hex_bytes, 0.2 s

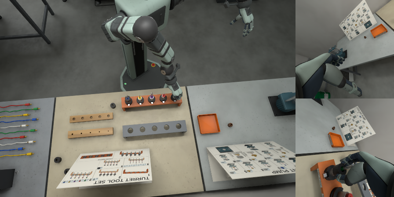R 162 936 363, 0 100 0, 58 0 -82, 27, tips 12 20 104, 20 60 105, 5 59 105, -8 36 47. L 489 733 665, 0 100 0, -61 0 80, 81, tips 13 10 103, 18 -89 104, 3 -89 105, -11 -90 102. Base. Camera 1087, 0 94 34, 100 0 0

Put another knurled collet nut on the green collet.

8008088038047F1CABD9B8008008008008008008008008008008008008008027FF800800800000800800800800800800800800800800800800800800800
